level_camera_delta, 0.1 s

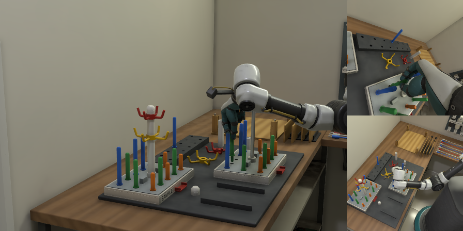R 181 406 1539, 9 99 8, -27 -5 96, 3, tips 16 37 124, 23 55 125, 6 54 125, -10 43 56, -22 42 51. Base. Camera 541, 0 22 98, 100 0 0

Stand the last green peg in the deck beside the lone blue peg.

R499504500500500500497t500514495i499493498m499493497r500500500l501499501 B500500500
